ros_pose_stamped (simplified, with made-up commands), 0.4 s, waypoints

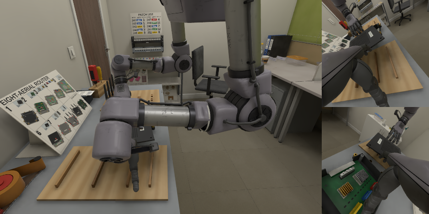R 256 -203 955, -8 0 -100, -2 100 0, 96, tips 16 -38 107, 29 133 104, 5 132 106, -19 134 101, -45 125 81. L 239 176 954, -8 -1 -100, -6 100 0, 96, tips 15 37 107, 29 -133 104, 5 -131 106, -19 -133 101, -45 -125 82. Base. Camera 202 561 1366, -12 -87 -47, -99 16 -3
right_pose: {position: {x: 0.2559, y: -0.2029, z: 0.9554}, orientation: {x: 0.011, y: -0.999, z: 0.000, w: 0.040}}
right_gripper: {position: 0.0960}
right_thumb: {thumb_x: 0.0155, thumb_y: -0.0377, thumb_z: 0.1067}
right_index: {index_x: 0.0291, index_y: 0.1329, index_z: 0.1040}
right_middle: {middle_x: 0.0050, middle_y: 0.1318, middle_z: 0.1061}
right_ring: {ring_x: -0.0190, ring_y: 0.1339, ring_z: 0.1014}
right_little: {little_x: -0.0450, little_y: 0.1253, little_z: 0.0814}
left_pose: {position: {x: 0.2388, y: 0.1763, z: 0.9538}, orientation: {x: 0.032, y: -0.999, z: 0.003, w: 0.041}}
left_gripper: {position: 0.0960}
left_thumb: {thumb_x: 0.0149, thumb_y: 0.0374, thumb_z: 0.1069}
left_index: {index_x: 0.0291, index_y: -0.1326, index_z: 0.1037}
left_middle: {middle_x: 0.0050, middle_y: -0.1315, middle_z: 0.1063}
left_ring: {ring_x: -0.0190, ring_y: -0.1333, ring_z: 0.1012}
left_little: {little_x: -0.0450, little_y: -0.1251, little_z: 0.0816}
base: {forward: 0.0000, left: 0.0000, turn_left: 0.000}

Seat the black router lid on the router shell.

right_pose: {position: {x: 0.2558, y: -0.1974, z: 0.9561}, orientation: {x: 0.015, y: -0.999, z: 0.002, w: 0.039}}
right_thumb: {thumb_x: 0.0157, thumb_y: -0.0373, thumb_z: 0.1069}
right_index: {index_x: 0.0291, index_y: 0.1327, index_z: 0.1038}
right_middle: {middle_x: 0.0050, middle_y: 0.1493, middle_z: 0.0926}
right_ring: {ring_x: -0.0191, ring_y: 0.1340, ring_z: 0.1003}
right_little: {little_x: -0.0447, little_y: 0.1256, little_z: 0.0814}
left_pose: {position: {x: 0.2397, y: 0.1714, z: 0.9550}, orientation: {x: 0.029, y: -0.999, z: 0.002, w: 0.040}}
left_thumb: {thumb_x: 0.0150, thumb_y: 0.0375, thumb_z: 0.1068}
left_index: {index_x: 0.0291, index_y: -0.1336, index_z: 0.1037}
left_middle: {middle_x: 0.0050, middle_y: -0.1500, middle_z: 0.0923}
left_ring: {ring_x: -0.0190, ring_y: -0.1345, ring_z: 0.1003}
left_little: {little_x: -0.0453, little_y: -0.1252, little_z: 0.0816}
base: {forward: 0.0009, left: -0.0146, turn_left: -0.048}
